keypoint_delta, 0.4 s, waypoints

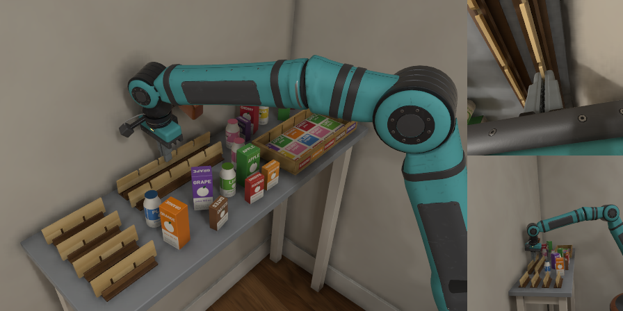R -176 626 876, 3 99 16, -73 -9 68, 3. Camera 685, 0 58 81, 100 0 0

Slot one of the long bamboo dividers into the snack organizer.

R512419497496499504503500498
